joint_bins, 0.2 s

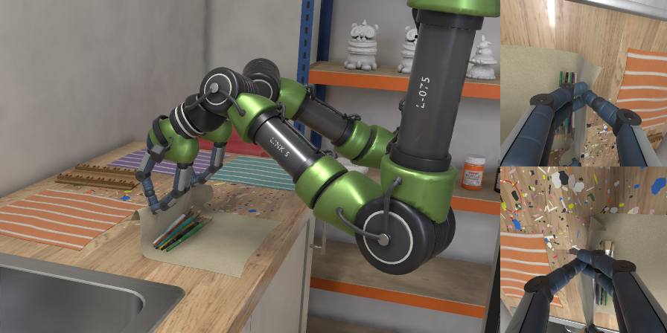R joints -25 -3 122 -21 -68 -157, 512 -79 995, 25 1 -97, -97 -1 -25, 0, tips 0 -5 144, 12 0 145, -12 3 146. L joints -23 -3 122 -21 -68 -158, 512 90 995, 25 0 -97, 97 1 25, 0, tips 0 6 146, 12 -3 147, -12 -4 147. Torso joints 697. Base. Camera 86 950 1330, 28 -92 -27, -95 -30 5

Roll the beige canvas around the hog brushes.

125 123 131 123 133 132 1 128 128 128 128 128 128 128 128 128 126 122 130 124 135 132 0 128 128 128 128 128 128 128 128 128 128 128 128 128
